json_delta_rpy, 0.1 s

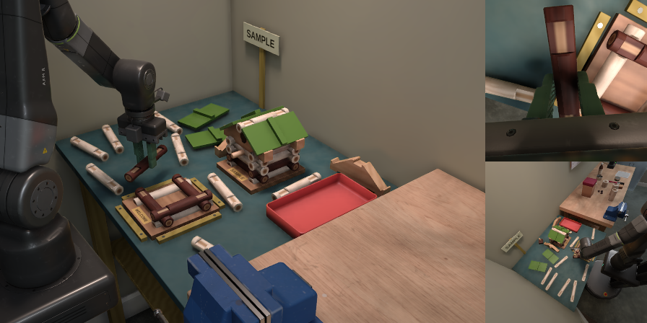R 384 118 80, 0 1 -100, 44 -90 -1, 25. Base. Camera -93 -884 743, 52 67 -52, 79 -62 -1

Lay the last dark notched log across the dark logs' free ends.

{"arm": {"position": {"x": 1.0, "y": -8.9, "z": 1.4}, "rotation": {"roll": -0.1, "pitch": 0.2, "yaw": -4.3}, "grip": 0.00}}
